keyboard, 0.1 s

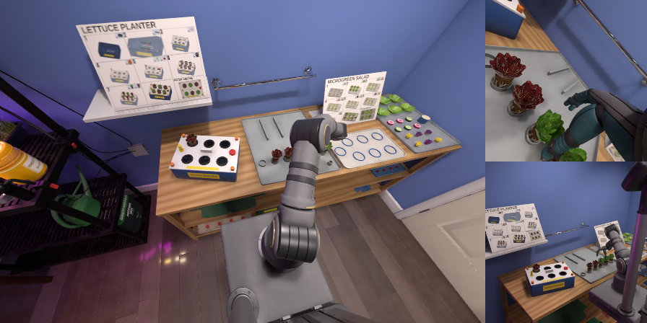R 331 656 571, -1 100 -1, -40 0 92, 76, tips 13 -5 105, 20 83 105, 6 84 105. Base. Head -13 55. Camera 1517, 0 82 58, 100 0 0

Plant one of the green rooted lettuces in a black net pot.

> x1
